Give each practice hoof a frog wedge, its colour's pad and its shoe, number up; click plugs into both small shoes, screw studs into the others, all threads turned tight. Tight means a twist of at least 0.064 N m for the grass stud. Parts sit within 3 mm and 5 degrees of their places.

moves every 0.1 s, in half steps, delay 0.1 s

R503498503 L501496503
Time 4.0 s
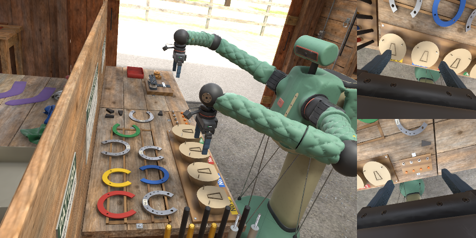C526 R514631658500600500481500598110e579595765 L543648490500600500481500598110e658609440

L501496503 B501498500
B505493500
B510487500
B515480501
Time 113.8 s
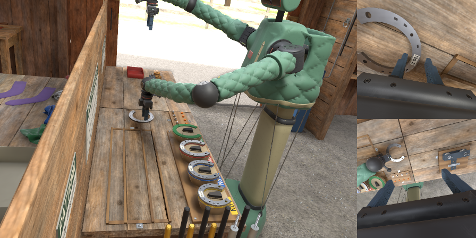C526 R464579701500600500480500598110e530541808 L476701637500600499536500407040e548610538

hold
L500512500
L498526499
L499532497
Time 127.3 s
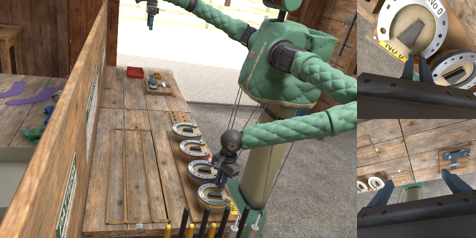C526 R465578700500600500480500598110e530542808 L570687481500600500435500576013e685577476

L504514501
hold
hold
hold
L501506503
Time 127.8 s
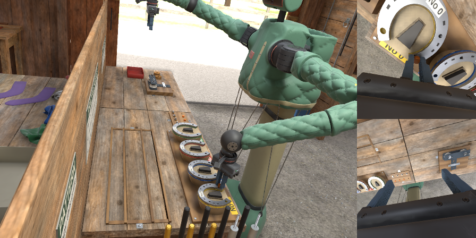C526 R465578700500600500480500598110e529542808 L570688481500600500435500576013e684577476

L501500503
L501496503
L503494503
hold
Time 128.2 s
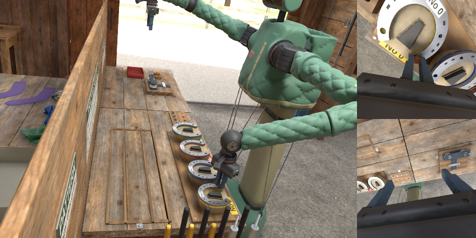C526 R465578700500600500480500598110e529542808 L570688481500600500435500576013e685578476

L503492503
hold
L501492503
hold
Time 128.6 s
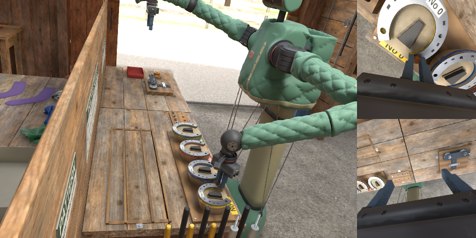C526 R465578700500600500480500598110e530542808 L570687481500600500435500576013e685577476

hold
L501498503
L501500503500500500513
hold
hold
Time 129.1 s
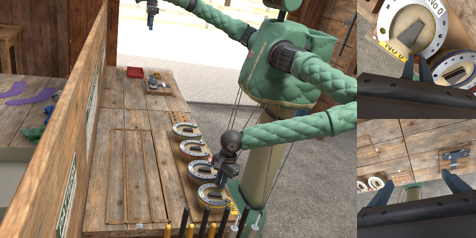C526 R465578700500600500480500598110e530542808 L570688481500600500435500576015e685577476

hold
L501492503
L501470509e499506502
L498450525499502502505e503506503
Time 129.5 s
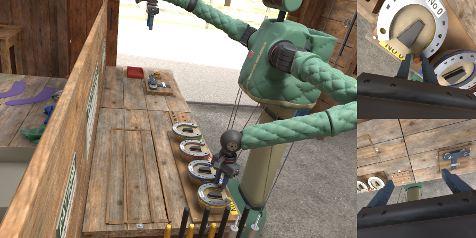C526 R465578700500600500480500598110e530542808 L570687481500600500435500576026e685577476

L491456565499504502500e487502499
L484472605500504500500e460498493
L479490632501506498500
L475498637500506500500
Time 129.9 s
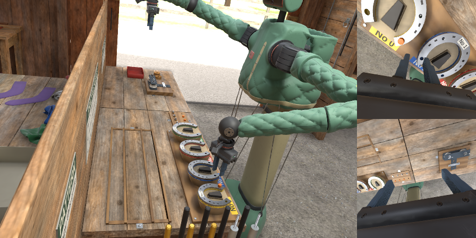C526 R465578700500600500480500598110e530542808 L567680497500600500437500577031e685578476

L477502633500506500500
L477500637500506500500
L480498636500506500500e394494490
L479500638502506501500e379490495
